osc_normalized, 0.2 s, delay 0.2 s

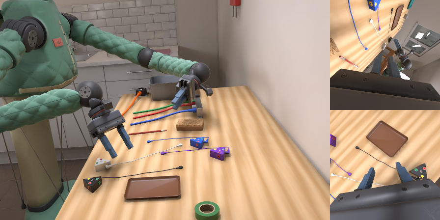R 649 -723 87, 50 -29 -82, -51 -86 -1, 60. L 788 -421 134, -44 -81 -39, 1 -44 90, 19. Camera 961 -1620 524, -17 93 -32, 99 15 -8

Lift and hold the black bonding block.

[-0.206, -0.111, -0.036, 0.002, 0.032, -0.095, -0.08, -0.232, -0.106, 0.012, 0.043, -0.130, 0.150, 0.66]
